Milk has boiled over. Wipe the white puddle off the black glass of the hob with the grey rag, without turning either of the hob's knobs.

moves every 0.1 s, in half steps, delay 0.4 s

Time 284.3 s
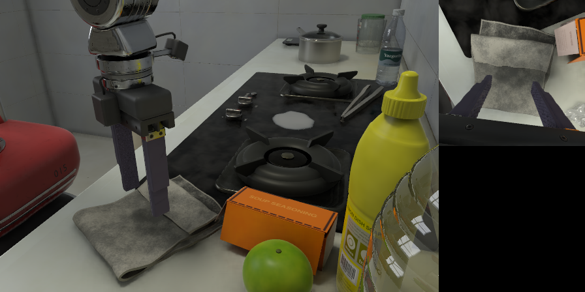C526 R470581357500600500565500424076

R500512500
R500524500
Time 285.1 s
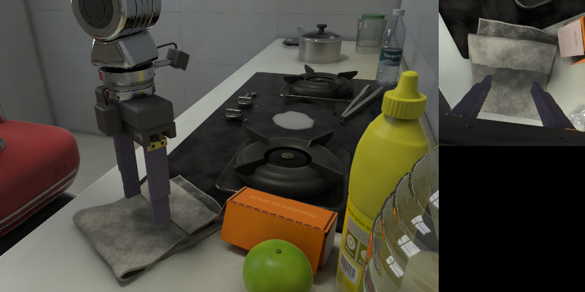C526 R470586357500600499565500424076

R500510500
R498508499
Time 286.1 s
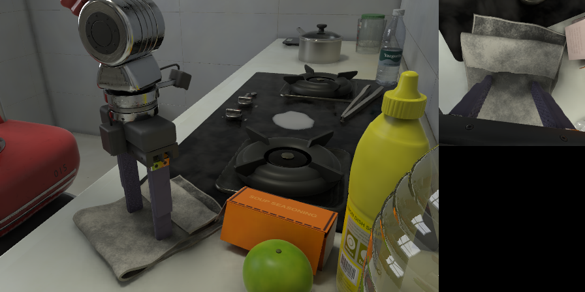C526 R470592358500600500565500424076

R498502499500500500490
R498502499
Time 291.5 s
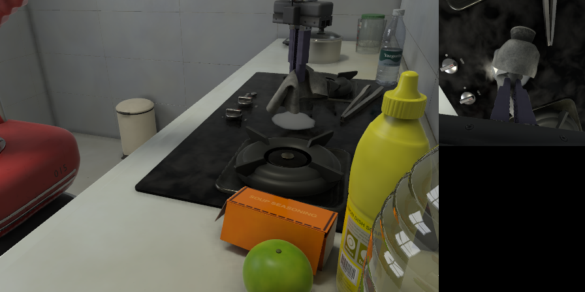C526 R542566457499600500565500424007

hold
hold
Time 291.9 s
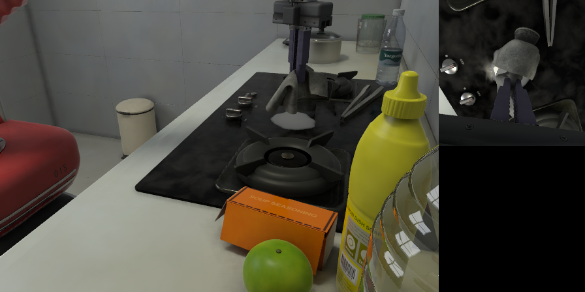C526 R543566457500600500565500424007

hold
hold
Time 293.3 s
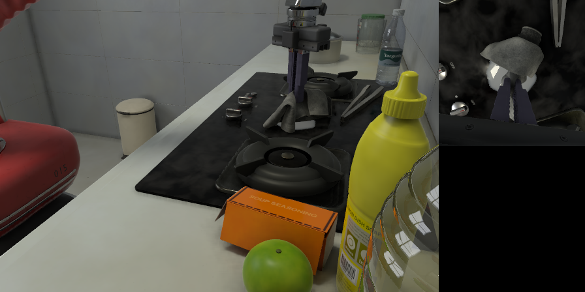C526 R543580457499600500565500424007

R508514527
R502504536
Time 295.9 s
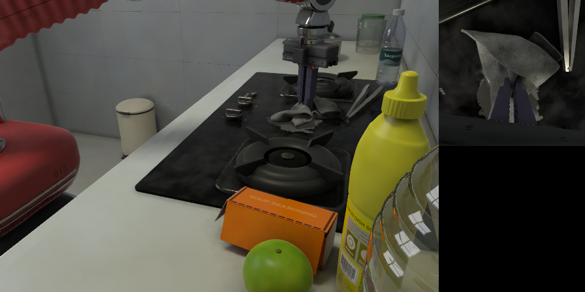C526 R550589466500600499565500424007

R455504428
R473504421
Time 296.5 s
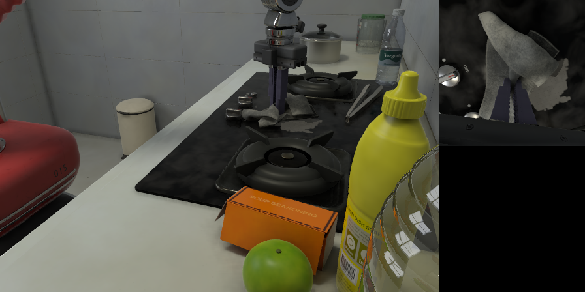C526 R532589463501600500565500424007

R569504467
R576504492
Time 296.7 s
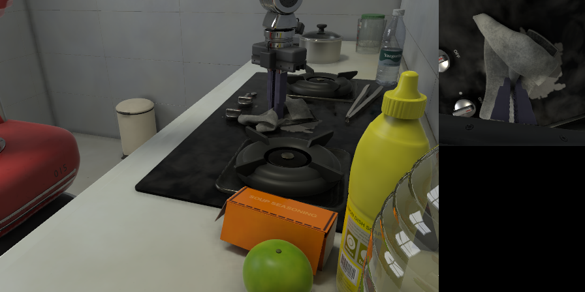C526 R531589455500600500565500424007

R569506521
R557506544
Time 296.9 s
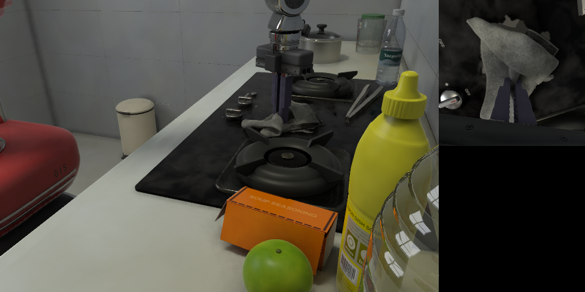C526 R534589447500600501565500424007

R528504567
R501506577
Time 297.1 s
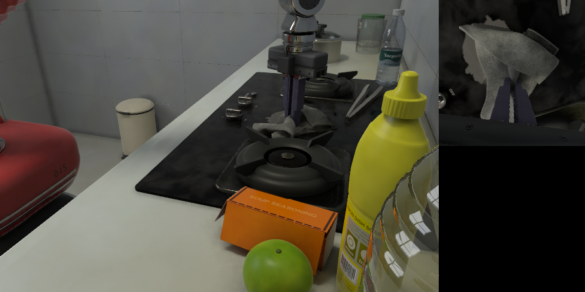C526 R543589443499600500565501424007

R476506575
R464504563
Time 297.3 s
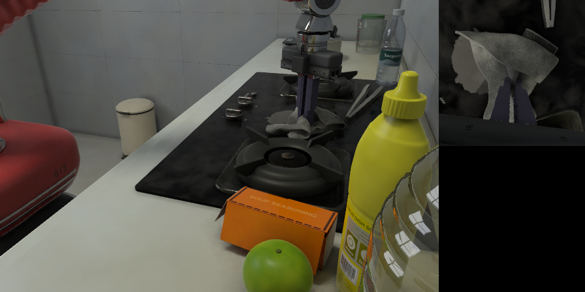C526 R548589445499600500565501424007

R455504537
R454502511
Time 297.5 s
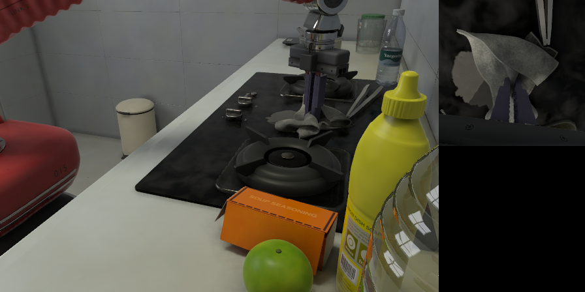C526 R552589450499600500565500424007

R463488490
R475472487
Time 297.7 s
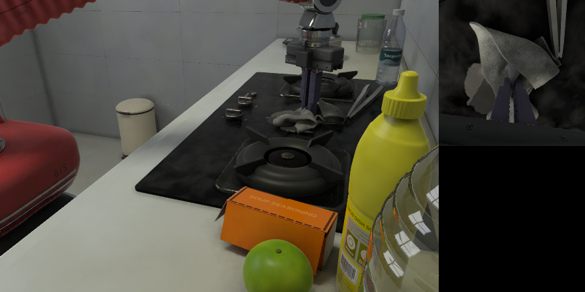C526 R550589458500600500565500424007

R486442487
R490416487
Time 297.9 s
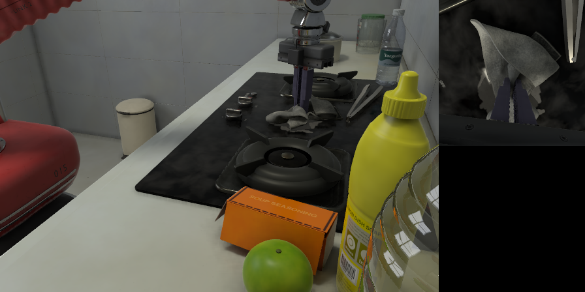C526 R547589463500600500565500424007

R492396488
R491394485
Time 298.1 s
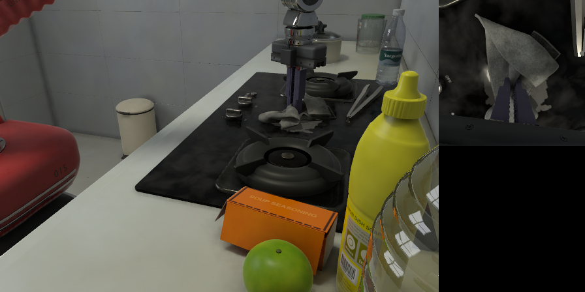C526 R543588462500600500565500424007

R487394484
R487404484
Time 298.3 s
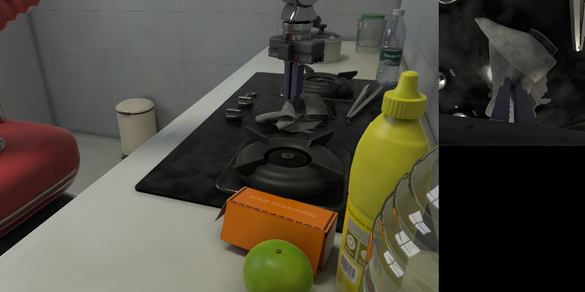C526 R541582460500600500565500424007

R490428487
R493454491
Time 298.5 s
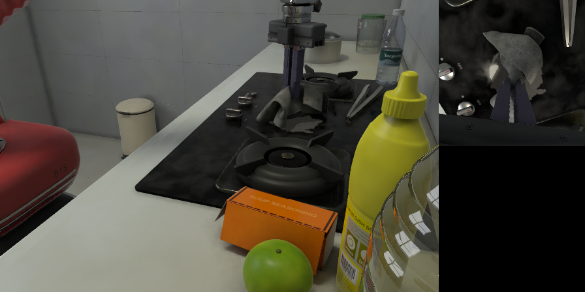C526 R540571459500600500565500424007

R495478496
hold
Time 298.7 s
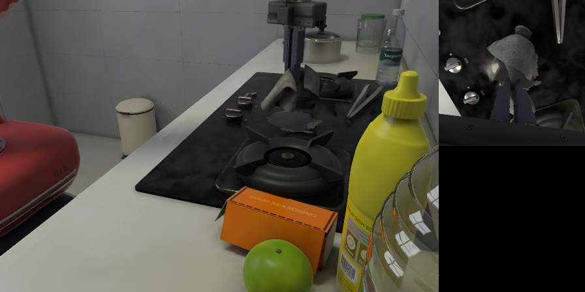C526 R539564458500600500565500424007

hold
hold
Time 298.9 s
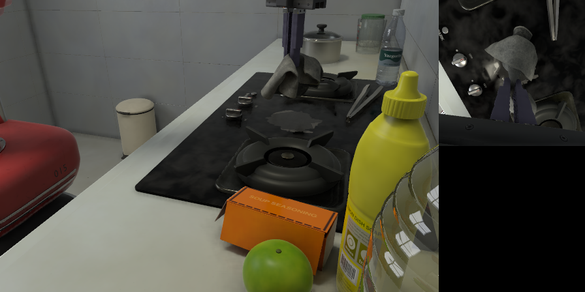C526 R538555456500600500565500424007

hold
hold
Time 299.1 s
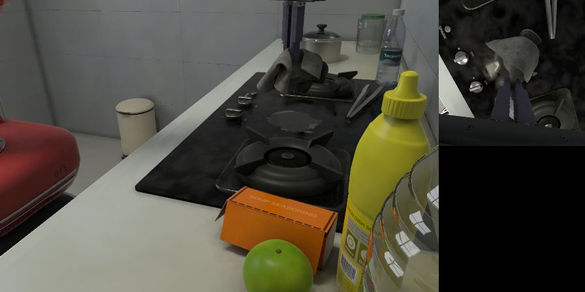C526 R538553456500600500565500424007

hold
hold
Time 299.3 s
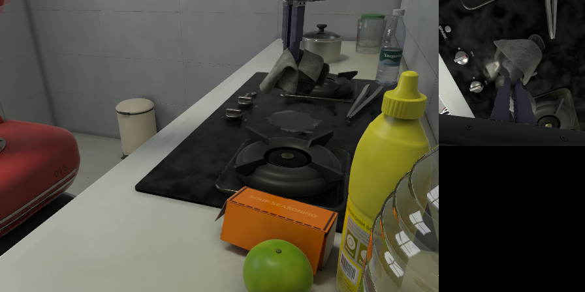C526 R538553456500600500565500424007

hold
hold
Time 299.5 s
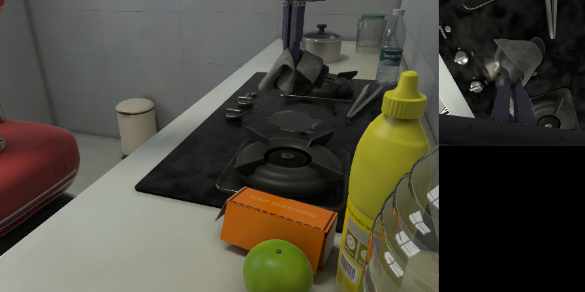C526 R538553456500600500565500424007

hold
R493498491
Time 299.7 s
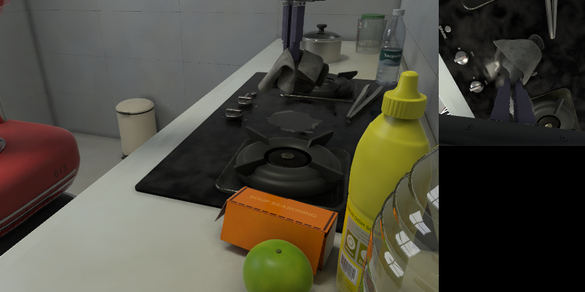C526 R538553456500600500565500424007

R484498478
R470498454
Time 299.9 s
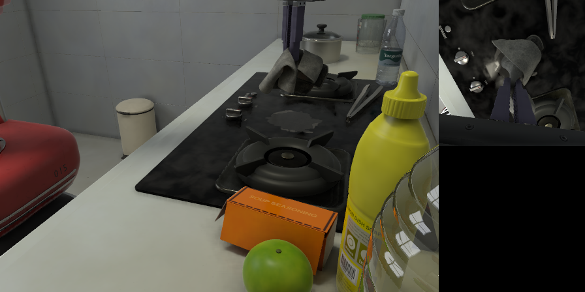C526 R538553456500600500565500424007

R456498435
R446498418
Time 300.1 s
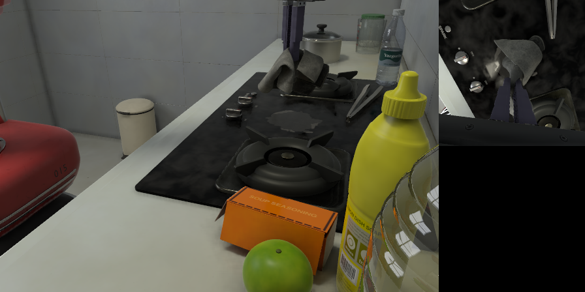C526 R538553456500600500565500424007

R441500411
R439500406
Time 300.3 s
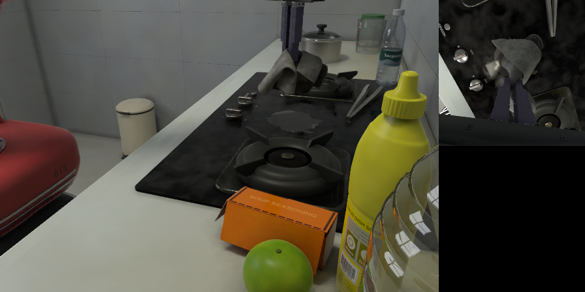C526 R537553454500600500565500424007

R436500407
R436500407
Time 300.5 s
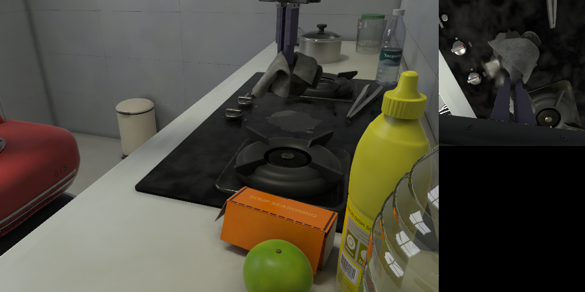C526 R532554448500600500565500424007

R438500407
R439500406
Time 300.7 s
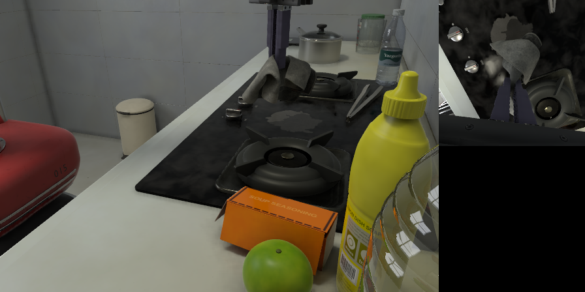C526 R526554439500600500565500424007

R437500405
R437500405
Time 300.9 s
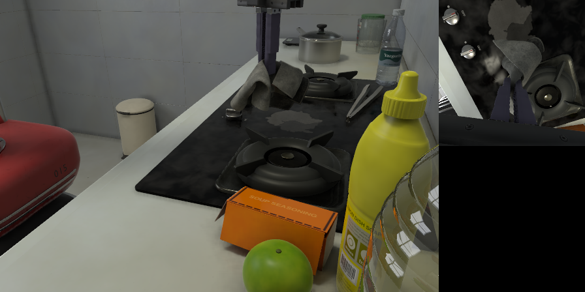C526 R520554429500600501565500424007

R438500407
R438500407
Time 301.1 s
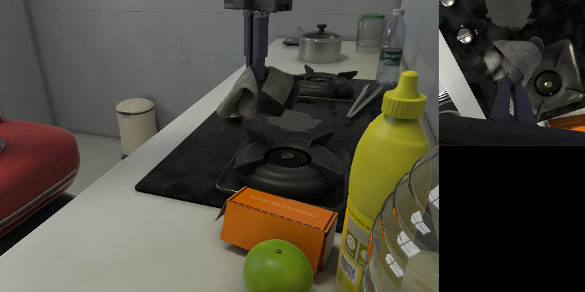C526 R513554420500600501565500424007

R439500406
R437500405
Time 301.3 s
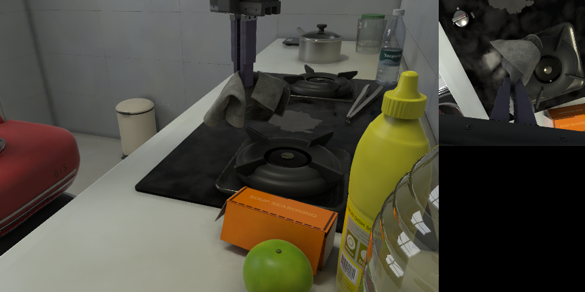C526 R505555408500600501565501424007

R436502407
R436506407
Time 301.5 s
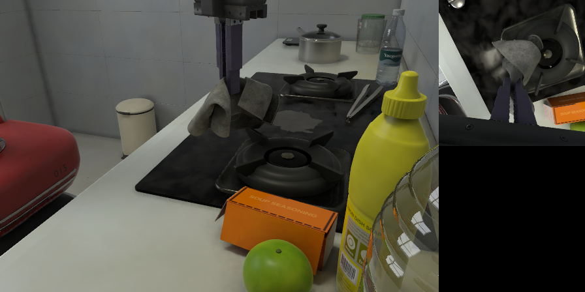C526 R500555401500600501565501424007

R438512407
R441526411
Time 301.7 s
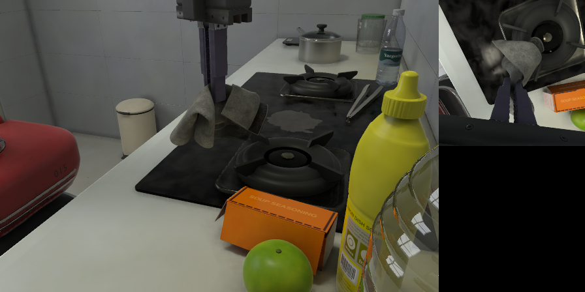C526 R494555392500600501565501424007

R445542417
R455564433
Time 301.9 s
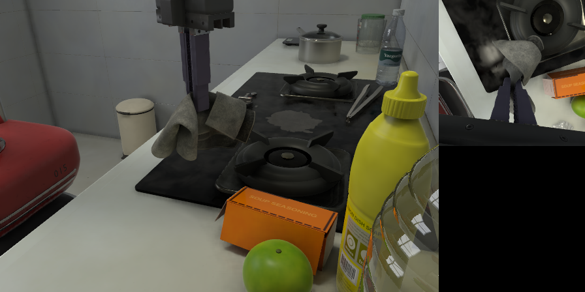C526 R487556382500600501565501424007

R467582451
R479588469
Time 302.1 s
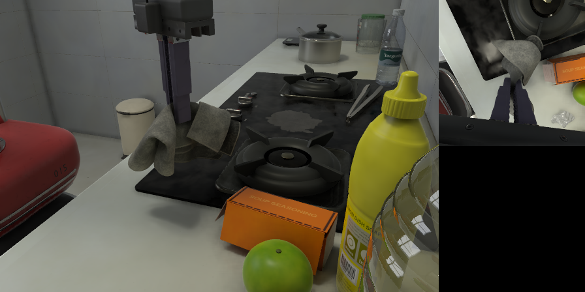C526 R479558371500600501565501424007

R487582479
R494566489
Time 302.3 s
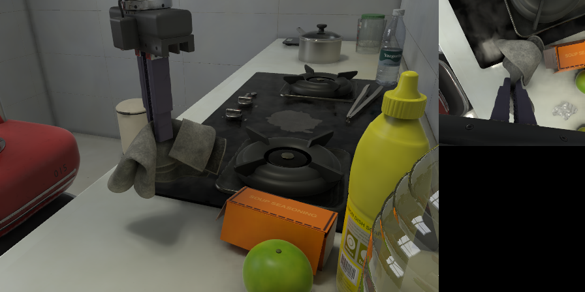C526 R474563363500600501565501424007

R497554497
R498540499
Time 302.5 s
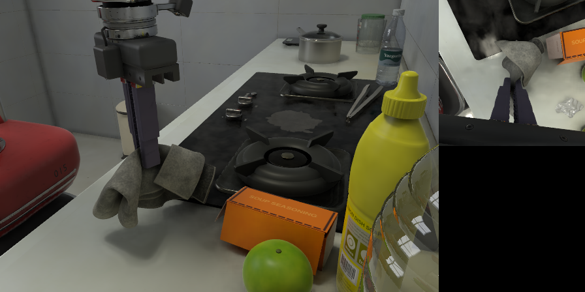C526 R471570359500600501565501424007

R500530500
R500514500
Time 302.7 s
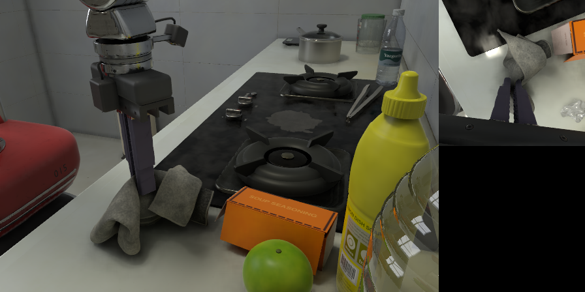C526 R470580356500600501565501424007

hold
hold
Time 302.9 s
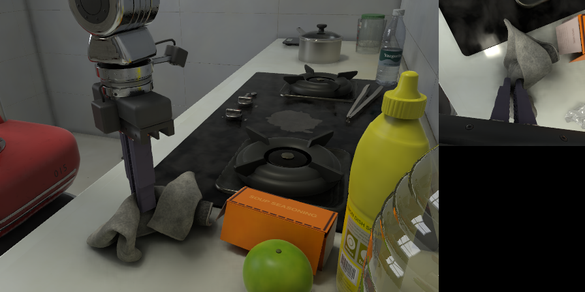C526 R469585356500600501565501424007

R500498500500500500540
R500498500500500500540
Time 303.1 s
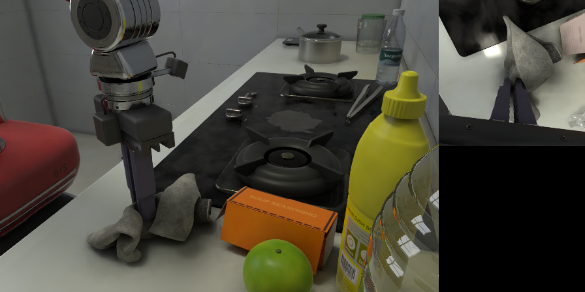C526 R470588356500600500565500424007

R498498499500500500540
R497498501500500500540
